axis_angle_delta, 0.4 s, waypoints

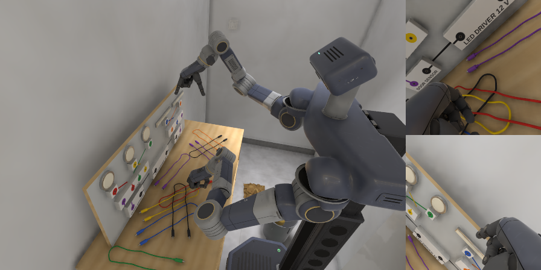R 534 -212 463, 0 0 -100, 99 17 0, 72, tips 15 -12 123, 15 105 124, 6 44 74, -10 40 66, -21 39 60. L 454 -43 57, 0 13 -99, -100 -6 0, 5, tips 17 -32 106, 18 -61 108, 7 -43 74, -10 -40 66, -21 -39 60. Base. Camera 302 626 878, 16 -79 -59, -98 -21 2

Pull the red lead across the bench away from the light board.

right position: 0.0 0.0 0.0; gripper: 7.2; thumb: 0.0 0.0 0.0; index: 0.0 0.0 0.0; middle: 0.0 0.0 0.0; ring: 0.0 0.0 0.0; little: 0.1 0.0 0.0
left position: 0.0 -0.3 -4.8; rotation: 0.49 0.87 -0.01 0.6; gripper: 0.4; thumb: 0.0 0.0 -0.1; index: 0.0 0.0 0.0; middle: 0.0 0.0 0.0; ring: 0.0 0.0 0.0; little: 0.0 0.0 -0.1
base: 0.0 0.0 0.0
